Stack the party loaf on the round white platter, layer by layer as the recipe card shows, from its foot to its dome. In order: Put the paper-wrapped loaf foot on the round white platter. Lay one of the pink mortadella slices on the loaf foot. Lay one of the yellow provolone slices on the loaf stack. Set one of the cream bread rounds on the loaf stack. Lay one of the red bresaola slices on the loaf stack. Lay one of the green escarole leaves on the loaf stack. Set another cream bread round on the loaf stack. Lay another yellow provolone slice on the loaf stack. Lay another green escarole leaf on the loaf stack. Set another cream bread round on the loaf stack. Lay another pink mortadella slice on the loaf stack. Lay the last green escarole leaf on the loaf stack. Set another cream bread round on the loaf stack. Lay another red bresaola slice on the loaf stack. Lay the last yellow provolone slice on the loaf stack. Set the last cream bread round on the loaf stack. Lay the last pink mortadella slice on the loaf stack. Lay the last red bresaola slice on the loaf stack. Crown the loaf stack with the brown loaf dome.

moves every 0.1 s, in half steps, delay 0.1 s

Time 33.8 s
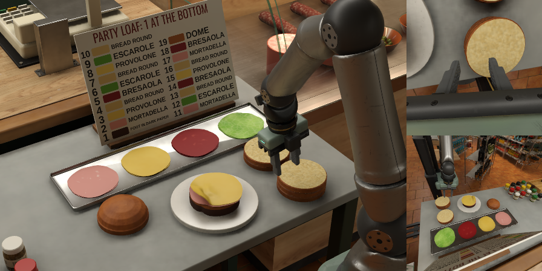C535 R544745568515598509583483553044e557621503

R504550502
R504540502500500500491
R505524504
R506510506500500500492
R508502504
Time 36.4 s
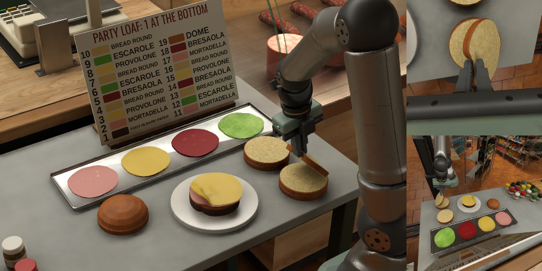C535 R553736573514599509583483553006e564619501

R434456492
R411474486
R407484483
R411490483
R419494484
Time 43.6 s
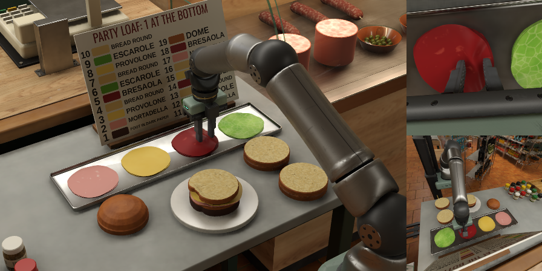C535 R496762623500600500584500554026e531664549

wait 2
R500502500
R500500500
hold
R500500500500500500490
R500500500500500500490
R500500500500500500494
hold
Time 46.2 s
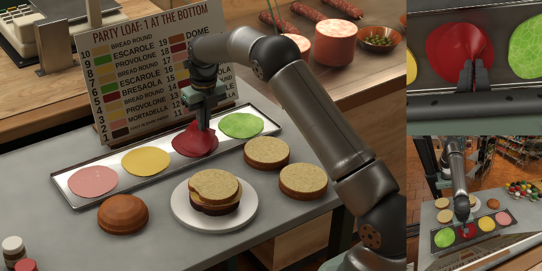C535 R494750622500600500584500554004e532659546

R495410479
R519428456
R538454431
R551472418
R555484414
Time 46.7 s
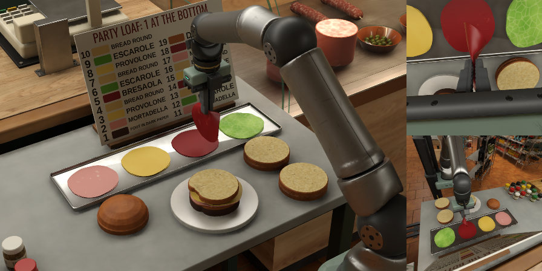C535 R500733607499600501585500553004e539641532

R557488413
R558488415
R557488416
R552488419
R546490428
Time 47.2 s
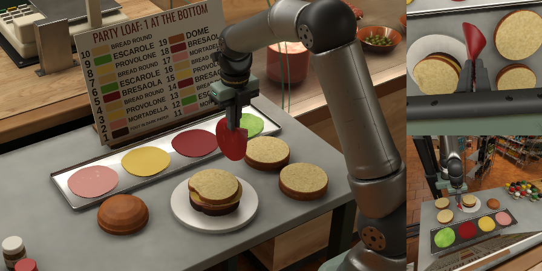C535 R516730584499600501584500554004e552626513

R540490442
R532492454
R523496465
R512498482
hold
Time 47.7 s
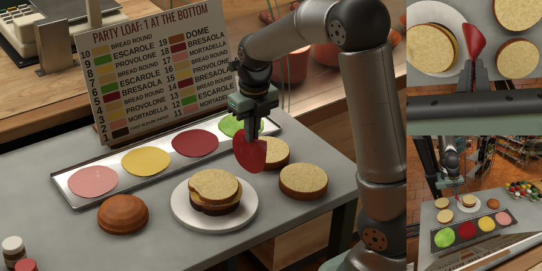C535 R524728572500600501584500554004e560621505

hold
hold
hold
hold
hold
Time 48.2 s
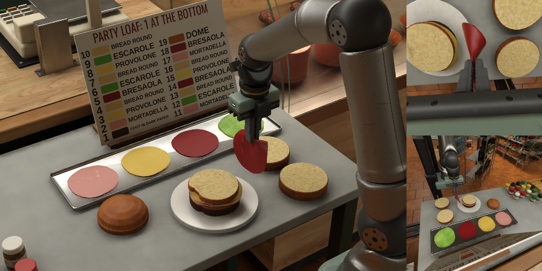C535 R524728572500600500584500554004e560621505

R484508491506500491500
R470516481511500481500
R462520475515500475500
R460520476516500474500
R455520473516500474500
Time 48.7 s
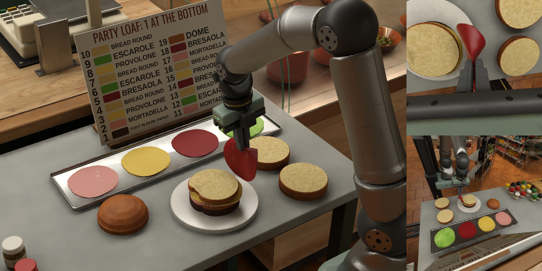C535 R517731568514599509583483553004e555622503

R454524471515500475500
R455528470510500483500
R454532471
R458534473502500499500e467516505
R465532477
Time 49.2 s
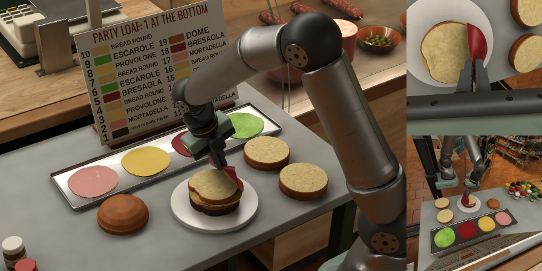C535 R503740560529594519579466550004e539628502

R474526484
R482520488500500500532
R487510492
R488500493
hold
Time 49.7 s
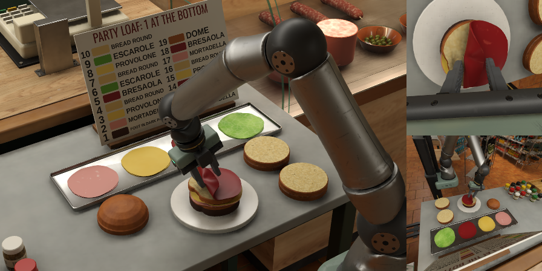C535 R498744556529594519579465550036e535630502

hold
hold
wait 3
R494476502498500501500
R490454509
R502464542496500505500
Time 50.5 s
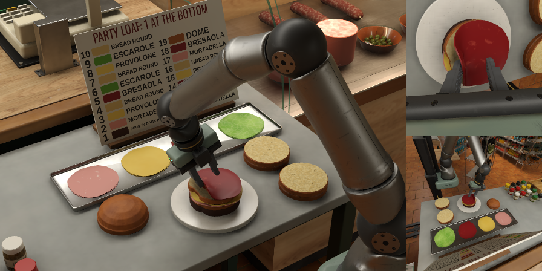C535 R497740557529594518580466550036e536629501

R514490578494500509500
R521508595495500511500
R522516596495500511500
R522520596493500512500
R523522598493500512500
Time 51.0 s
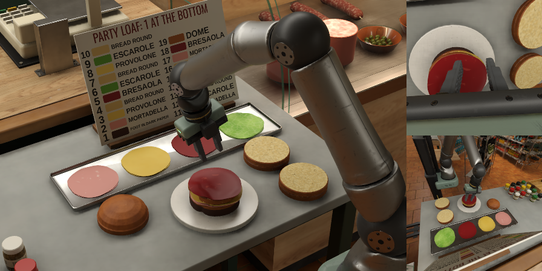C535 R500739576521597514582474552036e537632511

R522522596495500511500
R521522595494500509500
R523522595495500511500
R523522595495500511500
R523522595493500512500
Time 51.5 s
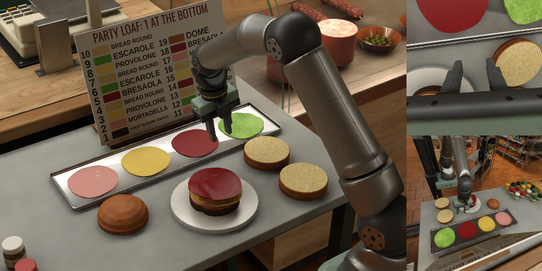C535 R507746606511599507584487553036e538644535

R521522595493500512500
R522520589495500511500
R519518581497500509500
R514516563497500507500
R510512544498500504500
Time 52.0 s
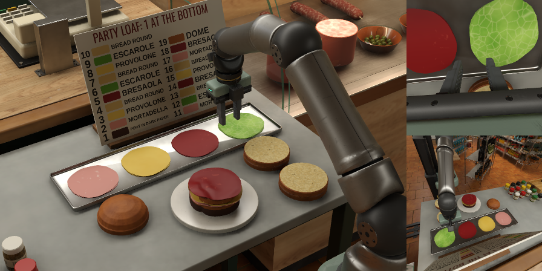C535 R513751628502600501585497553036e542656550

R506504523499500503500
hold
hold
hold
R500518500
